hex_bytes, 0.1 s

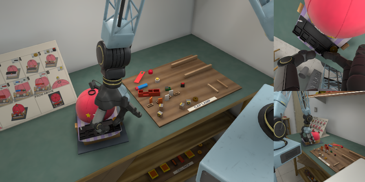R -131 585 503, -15 97 -18, 63 23 74, 22, tips 0 -23 158, 30 123 159, 0 22 159, -30 123 159. Camera 656, -4 64 77, 100 6 0

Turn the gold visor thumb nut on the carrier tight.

7F68227BA800800801DBF800800800800800800800800800800800800
